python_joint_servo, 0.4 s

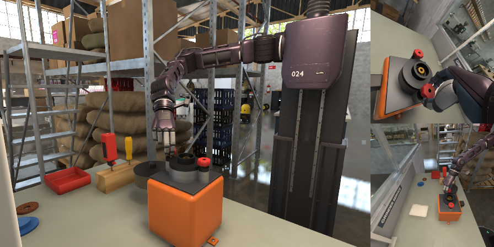R joints 77 69 -102 93 105 -32 -34, 488 -287 227, 0 0 -100, 71 71 0, 25, tips 14 20 104, 20 59 105, 5 56 104, -9 36 47, -18 35 42. Torso joints 783. Base. Camera 900 92 409, -78 -60 -18, -61 79 0
arm.servo_j([1.338, 1.199, -1.784, 1.616, 1.834, -0.563, -0.597])
arm.gripper.move(0.025)
arm.move_thumb(0.014, 0.020, 0.104)
arm.move_index(0.020, 0.059, 0.105)
arm.move_middle(0.005, 0.056, 0.104)
arm.move_ring(-0.009, 0.036, 0.047)
arm.move_little(-0.018, 0.035, 0.042)
torso.move(0.783)
base.move(0.000, 0.000, 0.000)

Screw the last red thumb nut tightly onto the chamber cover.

arm.servo_j([1.308, 1.236, -1.776, 1.812, 1.042, -0.566, 0.505])
arm.gripper.move(0.009)
arm.move_thumb(0.014, 0.035, 0.101)
arm.move_index(0.019, 0.049, 0.102)
arm.move_middle(0.005, 0.051, 0.102)
torso.move(0.784)
